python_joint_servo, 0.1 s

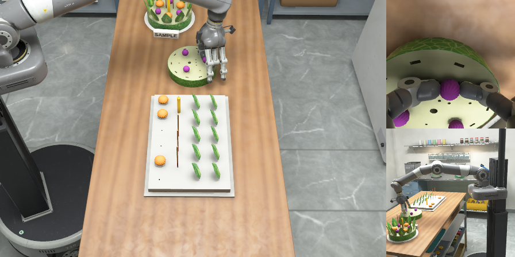R joints -1 73 -17 45 -13 88 53, 756 -85 44, -18 -4 -98, 1 -100 4, 21, tips 0 -24 157, 30 102 173, 0 20 160, -30 102 173. Torso joints 868. Base. Camera 183 -1234 1293, 25 55 -80, 92 -40 1
arm.servo_j([-0.011, 1.268, -0.289, 0.785, -0.223, 1.531, 0.928])
arm.gripper.move(0.021)
arm.move_thumb(0.000, -0.024, 0.157)
arm.move_index(0.030, 0.102, 0.173)
arm.move_middle(0.000, 0.020, 0.160)
arm.move_ring(-0.030, 0.102, 0.173)
torso.move(0.868)
base.move(0.000, 0.000, 0.000)

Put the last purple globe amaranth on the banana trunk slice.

arm.servo_j([-0.011, 1.274, -0.290, 0.779, -0.224, 1.533, 0.930])
arm.gripper.move(0.019)
arm.move_index(0.030, 0.104, 0.171)
arm.move_middle(0.000, 0.020, 0.159)
arm.move_ring(-0.030, 0.104, 0.172)
